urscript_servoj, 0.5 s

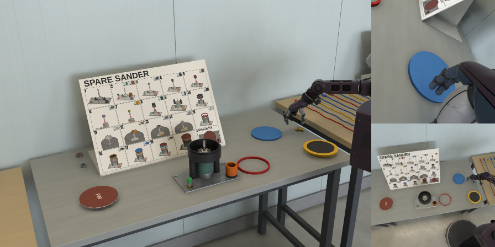R joints 81 64 -87 89 95 -49 -13, 546 -278 78, -2 1 -100, 82 57 -1, 55, tips 13 6 105, 20 74 105, 5 73 105, -8 34 55, -18 33 50. Torso joints 613. Base. Camera -441 1401 952, 65 -63 -42, -71 -71 -4
servoj([1.4179, 1.1235, -1.5170, 1.5603, 1.6533, -0.8602, -0.2207])
rq_move(80)
set_thumb([0.013, 0.006, 0.105])
set_index([0.020, 0.074, 0.105])
set_middle([0.005, 0.073, 0.105])
set_ring([-0.008, 0.034, 0.055])
set_little([-0.018, 0.033, 0.050])
set_torso([0.613])
set_base([0.000, 0.000, 0.0000])

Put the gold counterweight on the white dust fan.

servoj([1.3208, 1.1249, -1.4162, 1.2020, 1.8921, -0.9359, -0.7039])
rq_move(82)
set_thumb([0.013, 0.005, 0.105])
set_index([0.020, 0.073, 0.105])
set_middle([0.006, 0.073, 0.105])
set_little([-0.018, 0.032, 0.050])
